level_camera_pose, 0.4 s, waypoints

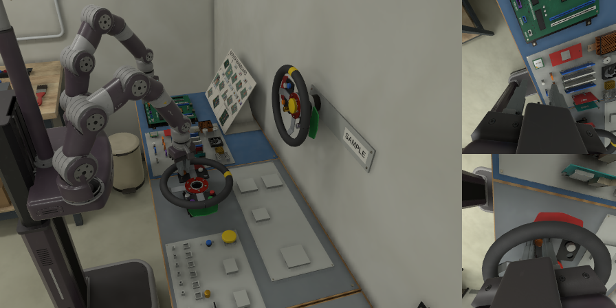R -167 986 1169, 0 100 1, 79 -1 62, 16. L -350 888 1534, 1 100 0, 97 -1 -24, 46. Base. Camera 1951, 1 61 79, 100 -2 0
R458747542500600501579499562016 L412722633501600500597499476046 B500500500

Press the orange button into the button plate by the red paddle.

R458749542500600501579499562000 L413722634501600501597499476046
